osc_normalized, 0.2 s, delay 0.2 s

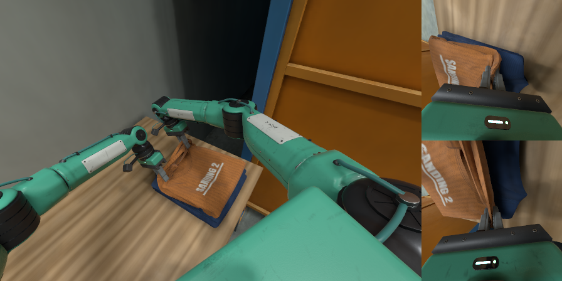R 686 -254 879, -42 -22 -88, 78 41 -48, 7. L 576 -100 876, -43 -22 -88, 77 41 -48, 7. Base. Head -32 46. Camera 127 -43 1521, 59 -37 -72, -52 -85 0

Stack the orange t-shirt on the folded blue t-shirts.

[0.000, -0.001, -0.003, 0.000, 0.000, 0.000, 0.91, 0.002, -0.002, -0.001, 0.000, 0.000, 0.000, 0.90, 0.000, 0.000, 0.000, 0.000, 0.000]
